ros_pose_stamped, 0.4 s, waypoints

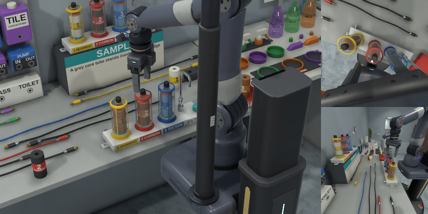R 339 126 1008, 1 0 -100, 61 -80 0, 74. Base. Camera -965 821 1949, 70 -41 -58, -52 -86 -2
pose: {position: {x: 0.3390, y: 0.1262, z: 1.0076}, orientation: {x: 0.947, y: 0.320, z: 0.003, w: 0.000}}
gripper: {position: 0.0740}
base: {forward: 0.0000, left: 0.0000, turn_left: 0.000}

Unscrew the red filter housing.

pose: {position: {x: 0.3376, y: 0.1257, z: 0.9447}, orientation: {x: 0.947, y: 0.320, z: -0.001, w: -0.001}}
base: {forward: 0.0001, left: 0.0000, turn_left: 0.000}
